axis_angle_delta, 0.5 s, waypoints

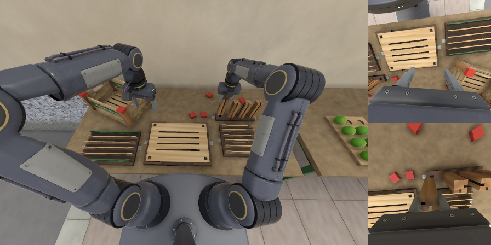R 582 -232 177, 0 0 -100, -1 -100 0, 36. L 421 175 307, -1 0 -100, 20 98 0, 76. Base. Camera 44 0 746, 56 1 -83, 1 -100 0

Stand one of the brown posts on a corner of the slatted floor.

right position: -6.1 8.6 0.2; rotation: -0.19 0.68 0.71 0.7; gripper: 2.3
left position: -0.2 6.1 -4.8; rotation: 0.00 -0.01 -1.00 21.1; gripper: 2.4
base: 0.0 0.0 0.0
